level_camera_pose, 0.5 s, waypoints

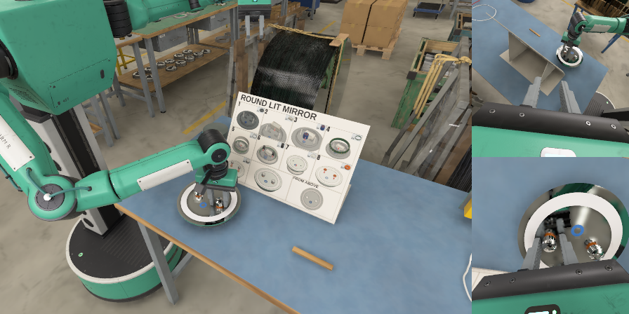R -66 633 562, 0 100 0, -98 0 20, 32. L 57 271 981, -1 64 -77, -100 -1 1, 33. Base. Camera 686, -1 63 77, 100 2 0
R484658391500600500402500520032 L514568495499564423400499501033 B500500500

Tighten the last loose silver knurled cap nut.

R484658391501600500440501420032
